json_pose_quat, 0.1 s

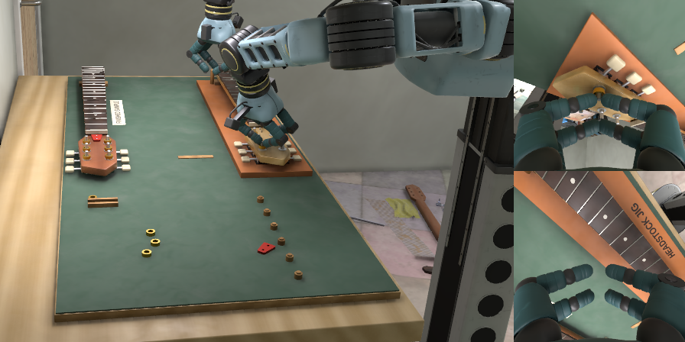R 473 -265 102, 0 0 -100, -78 63 0, 13, tips 19 -15 109, 19 15 109, -19 14 109, -19 -14 109. L 381 36 61, -31 -32 -90, 71 -71 0, 3, tips 19 9 108, 19 -10 109, -19 -6 108, -19 6 108. Base. Camera 580 1346 574, -12 -91 -40, -99 10 7
{"right": {"position": [0.473, -0.265, 0.102], "rotation": [0.001, -0.433, 0.901, -0.001], "gripper": 0.013, "thumb": [0.019, -0.015, 0.109], "index": [0.019, 0.015, 0.109], "middle": [-0.019, 0.014, 0.109], "ring": [-0.019, -0.014, 0.109]}, "left": {"position": [0.381, 0.036, 0.061], "rotation": [0.089, 0.899, 0.374, -0.209], "gripper": 0.003, "thumb": [0.019, 0.009, 0.108], "index": [0.019, -0.010, 0.109], "middle": [-0.019, -0.006, 0.108], "ring": [-0.019, 0.006, 0.108]}, "base": [0.000, 0.000, 0.000]}

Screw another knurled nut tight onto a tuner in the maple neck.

{"right": {"position": [0.474, -0.265, 0.102], "thumb": [0.019, -0.015, 0.110], "index": [0.019, 0.014, 0.109]}, "left": {"position": [0.374, 0.049, 0.061], "rotation": [0.018, 0.971, 0.056, -0.232], "gripper": 0.000, "thumb": [0.019, 0.004, 0.105], "index": [0.019, -0.003, 0.104], "middle": [-0.019, 0.000, 0.104], "ring": [-0.019, 0.000, 0.104]}}
